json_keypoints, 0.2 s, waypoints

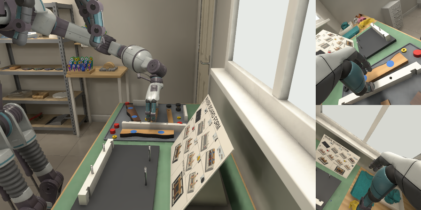R 498 -461 532, 0 0 -100, 100 0 0, 119, tips 21 -14 152, 30 130 154, 6 130 155. L 612 171 93, 0 -2 -100, 0 100 -2, 36, tips 22 -30 153, 34 -86 155, 9 -86 155. Base. Camera 699 -873 561, -5 93 -36, 100 5 -1
{"right": {"points": [497.5, -461.0, 652.5, 428.1, -461.0, 532.4, 567.1, -461.1, 532.6], "thumb": [21.3, -13.6, 151.9], "index": [29.9, 129.6, 153.6], "middle": [5.7, 130.3, 154.5]}, "left": {"points": [612.2, 173.4, 213.0, 612.2, 198.9, 92.4, 612.0, 143.3, 93.5], "thumb": [21.6, -30.3, 153.0], "index": [34.1, -86.3, 154.7], "middle": [9.3, -86.4, 154.8]}, "base": [0.0, 0.0, 0.000]}

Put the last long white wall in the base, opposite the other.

{"right": {"points": [497.5, -461.5, 652.7, 428.0, -461.6, 532.7, 567.0, -461.6, 532.7], "thumb": [21.2, -13.5, 151.9]}, "left": {"points": [618.8, 186.4, 207.0, 620.3, 212.7, 86.7, 616.7, 157.5, 87.3], "thumb": [21.7, -31.0, 153.0], "middle": [9.3, -86.5, 154.8]}, "base": [0.1, 0.2, 0.000]}
